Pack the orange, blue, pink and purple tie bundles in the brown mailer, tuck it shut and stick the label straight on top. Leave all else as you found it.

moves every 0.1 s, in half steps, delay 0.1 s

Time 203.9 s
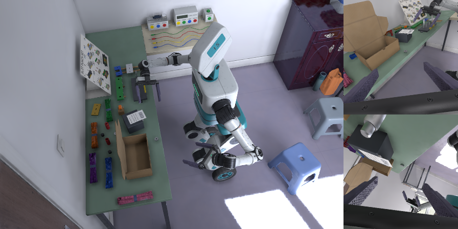C555 R440887551517538409592527529128e485890652 L504879451426547547555503583128e600896454

hold
R500496500 L500496500
R500486500e500486500 L500486500e500486500
R500472500e500470500 L500472500e500470502
R500458500e500460500 L500460500e500460500
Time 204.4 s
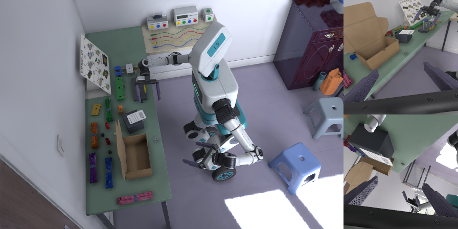C555 R440883551517538409592527529128e485886652 L504876451426547547555503583128e600892454

R500450500e496456499 L500450500e499456494
R500450500e498456500 L500450500e499456494
R500458500e500458500 L500458500e500458498
R500462500e500460500 L500460500e500460500
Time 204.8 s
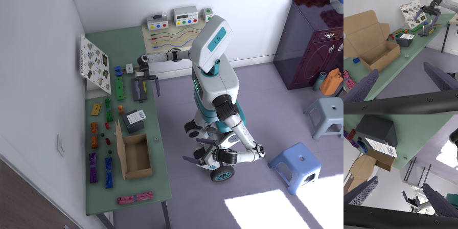C555 R440873551517538409592527529128e484877652 L504865451426547547555503583128e600883453

R500462500e500460500 L500460500e500460500
R500460500e500460500 L500462500e500462502
R500460500e500460500 L500460500e500460500
R500460500e500460500 L500460500e500460500
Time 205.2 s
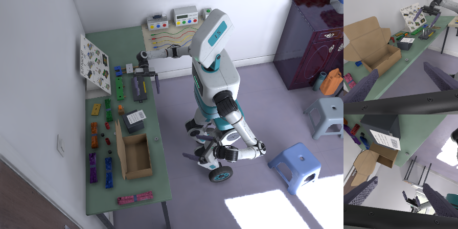C555 R440865551517538409592527529128e484870653 L505858451426547547555503583128e600876453

R500462500e500460500 L500462500e500460502
R500462500e500460500 L500462500e500460502
R500466500e502462500 L500466500e501462504
R500476500e504468499 L500476500e502468511
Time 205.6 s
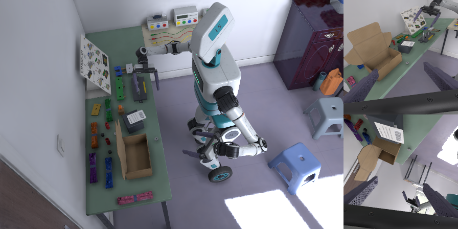C555 R440857551517538409592527529128e484861653 L504849451426547547555503583128e600867453

R500490500 L500490500
hold
hold
hold
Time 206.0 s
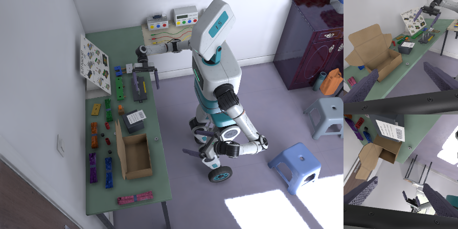C555 R440855551517538409592527529128e485857652 L504847451426547547555503583128e600863454

hold
R499502518504498513500
R496508540508494528500
R494512562512488540500
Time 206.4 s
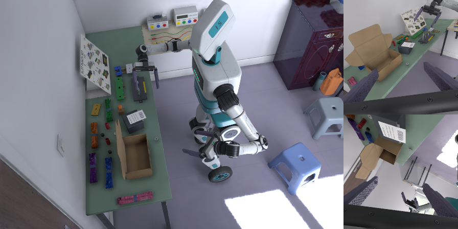C555 R440855555515542411588535531128e486856655 L504847451426547547555503583128e600863454

R492516576516484549500
R490518584518482552500
R490516586520480552500
R490516586522478552500
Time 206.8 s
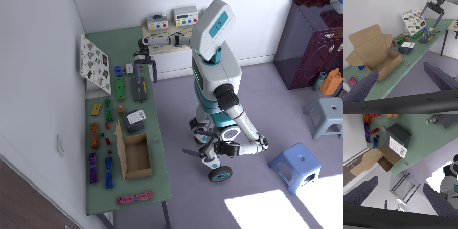C555 R437859573507558419564560548128e492849664 L504847451426547547555503583128e600863454

R490516588522476550500
R492518588525474549500
R492518588527472547500
R490516586527468545500
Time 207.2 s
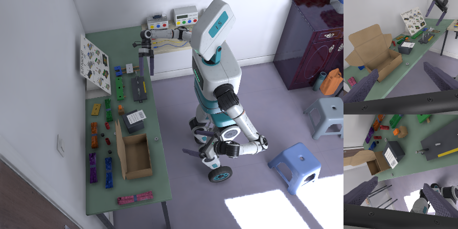C555 R435863592497572431528567568128e499843671 L504847451426547547555503583128e600863454

R490516586527468543500
R490516588530466541500
R492516588532466540500
R490514589533464536500
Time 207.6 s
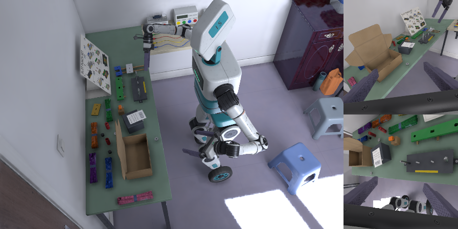C555 R433866609489582443492556582128e504842673 L505847451426547547555503583128e600863454

R490514589533462534500
R490514589535462532500
R492516588536462530500
R492514588536460528500
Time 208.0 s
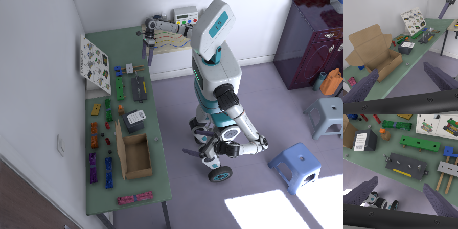C555 R431869629480590461457528586128e508842674 L504847451426547547555503583128e600863454

R492514588539460524500
R490512588539462523500
R491510582538464518500
R494508562528470513500
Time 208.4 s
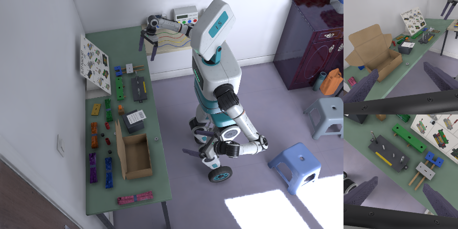C555 R429871648472594479430495572128e513843675 L504847451426547547555503583128e600863454

R495506542519480509500
R496504522512490504500
R499500506
hold
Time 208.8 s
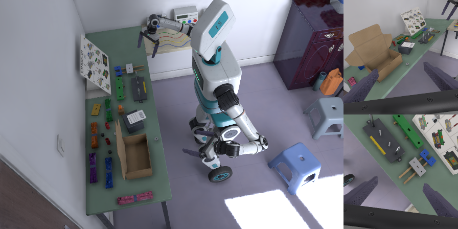C555 R428872656469594487422483560128e515843675 L505847451426547547555503583128e600863454

hold
B501500500
B509500499
B523500498
B538500498
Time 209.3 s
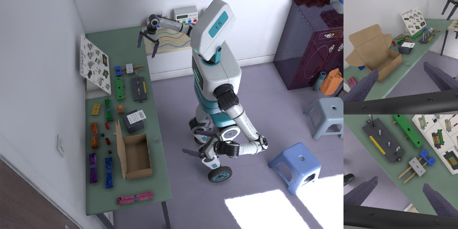C555 R426872656469594487423482561128e511843674 L502846450426547547555504583128e595863453

B549500497
B554500496
B551500496
B542500497
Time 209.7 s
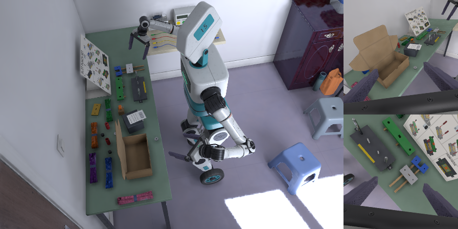C555 R406872651469594488423483562128e491843669 L480847445426547548556503583128e573863447

B529500498
B514500499
B502500504
B497500513
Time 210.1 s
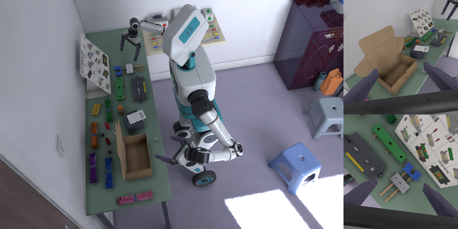C555 R396873649469594488423483562128e483843667 L468847443427548549557503582128e565863445

B497500523
R498500498 B499500533
L500500498 B499500542
R498500498 B499499551
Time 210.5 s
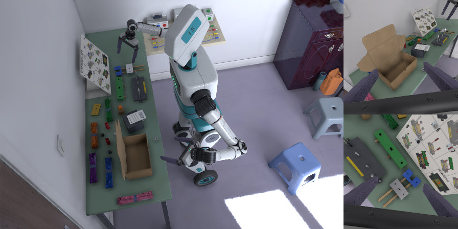C555 R390872641470594486420483557128e476843665 L476847440424547544551503586128e572863448

L502500500 B498499559
R498500500 B498500565
B498500570
B497500574
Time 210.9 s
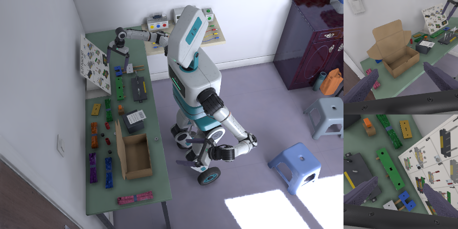C555 R374872613473594480410483539128e450842652 L499847434416547527533503594128e593863463

R500500500 L500500500 B497500577
L502500500 B497500579
B497500579
B497500577
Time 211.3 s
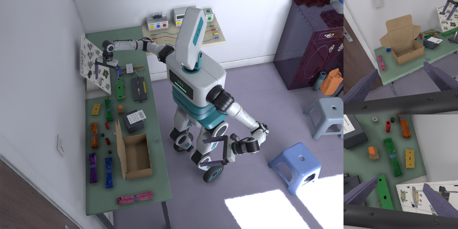C555 R362872577479594474403483517128e427842633 L527847433412547507509503599128e611863484

B497499573
B498499569
B498500564
B498500558
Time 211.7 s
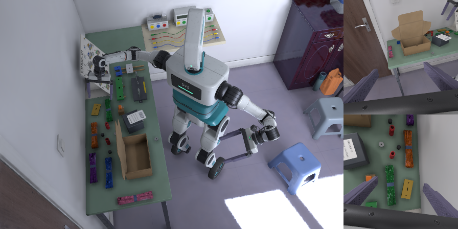C555 R359872542485594470402483495128e410842611 L552847438413547487487503599128e622863505

B498500550
R500500502 L498500500 B498500541
B499500531
R500500502 B499500521
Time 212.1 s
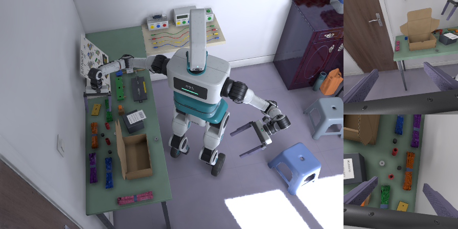C555 R362872519489594469403483481128e403842597 L567847444416547475473503596128e627863519

L498500500 B500500511
R500500502
hold
hold
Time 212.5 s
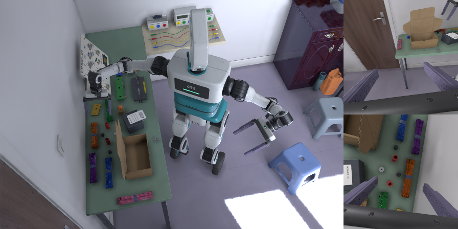C555 R362872515490594468404483478128e402843595 L570847445416547472470503595128e627863521

hold
hold
R516480503500500500460
R533458509500500500460e499488508
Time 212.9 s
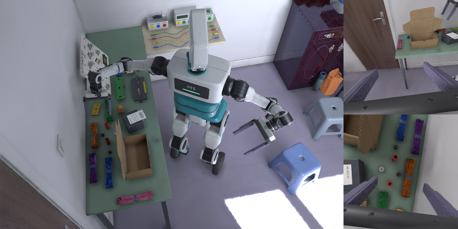C555 R364871515490594468404483478128e402843595 L569847445416547472470503595128e627863521

R550440518500502500460e500472522
R557440525500502500460e503466531
R526488527500500500460e515482533
R486544524500500498466e522508524
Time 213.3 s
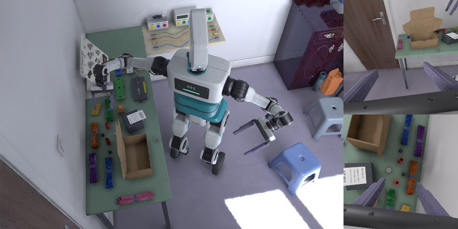C555 R373860519489594468404481479082e403838599 L570847445416547472470503595128e627863521

R454578511e518514513
R439590498
R433592491
R431592489500502502500e492508485
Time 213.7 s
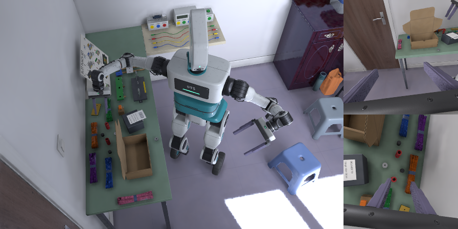C555 R361880521491594468404483479054e406840602 L570847445416547472470503595128e627863521

R435586489
R441576490
R455556493
R471536493
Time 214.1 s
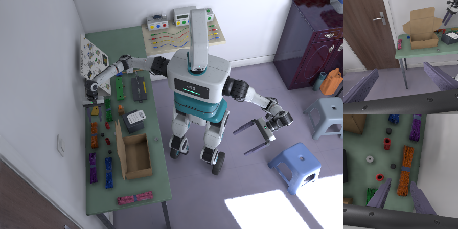C555 R349895519490594468404483480054e404840599 L570847445416547472470503595128e627863521

R484518497
hold
hold
hold
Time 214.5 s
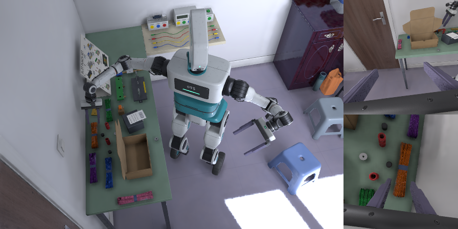C555 R346899518490594468404483480054e402840597 L570847445416547472470503595128e627863521

R497524491500502500500
R493548483
R491554480
R493550483500500500500
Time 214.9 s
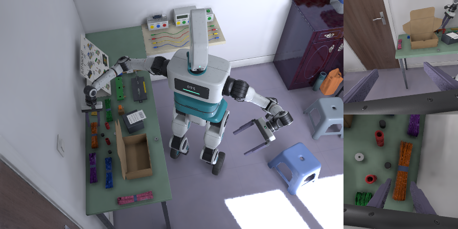C555 R345907515490594468403483481054e401841594 L570847445416547472470503595128e627863521

R494546485
R496540487
R497524491
hold
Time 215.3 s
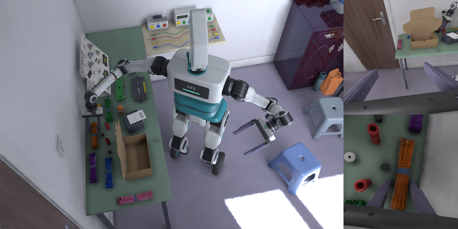C555 R344915513490594468403483481054e400843591 L570847445416547472470503595128e627863521

hold
hold
R500500500500500500466
hold
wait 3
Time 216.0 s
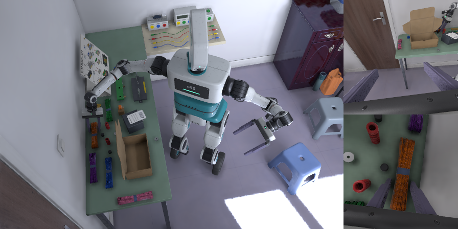C555 R344915513489594468403483481036e400844591 L570847445416547472470503595128e627863521

hold
hold
hold
R500492500
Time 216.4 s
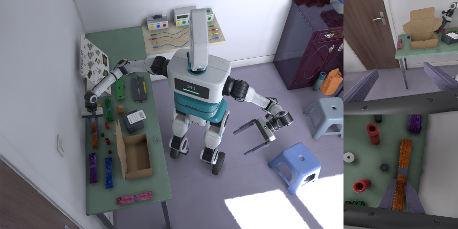C555 R344915513489594468403483481025e400843591 L570847445416547472470503595128e627863521

R500468500
R505432505
R518402515500502500500
R534392528498502498500
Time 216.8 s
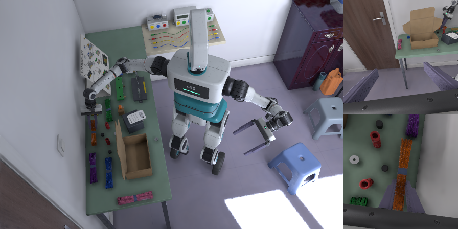C555 R345904513489594468403482481025e400841592 L570847445416547472470503595128e627863521

R548396542494502497500
R559402550490502496500
R567406551487502496500
R577410547483498495500
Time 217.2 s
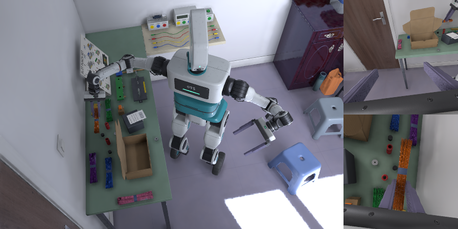C555 R356881523489592463403482484025e407843602 L570847445416547472470503595128e627863521

R589416539481494495500
R599420528485490492500e539504533
R605424517492488485500e518466541
R612436498503488480500e490454525
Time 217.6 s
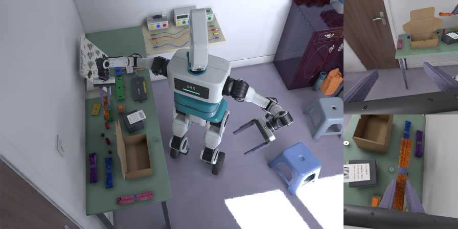C555 R379861531497587451403486481025e419846611 L570847445416547472470503595128e627863521

R617454476513488480500e464454498
R611476451521486483500
R599500429522486489500
R585518413519488497500
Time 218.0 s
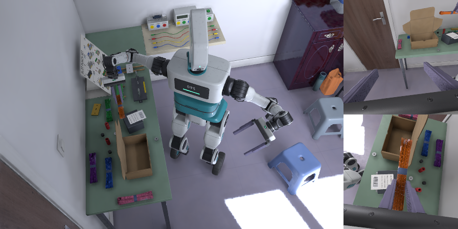C555 R402855521510593465404499471025e407834607 L570847445416547472470503595128e627863521

R571528402515490507500
R556536394510492512500
R545544388505496517500
R532552388499504518500
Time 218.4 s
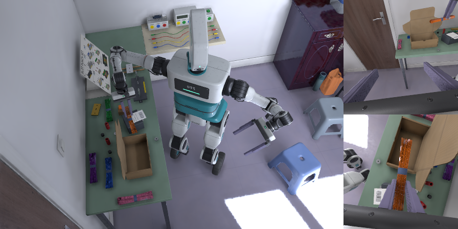C555 R415863499503597475406494465025e390810587 L570847445416547472470503595128e627863521

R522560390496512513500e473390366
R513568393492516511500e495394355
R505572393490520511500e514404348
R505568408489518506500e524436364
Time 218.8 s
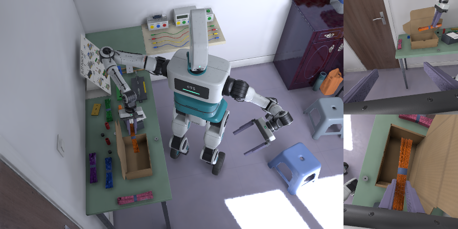C555 R419876479491596473405484474025e387792563 L570847445416547472470503595128e627863521

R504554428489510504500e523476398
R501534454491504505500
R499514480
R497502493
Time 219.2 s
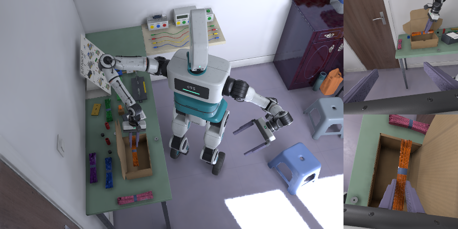C555 R420886465486594468404479482025e391784539 L570847445416547472470503595128e627863521

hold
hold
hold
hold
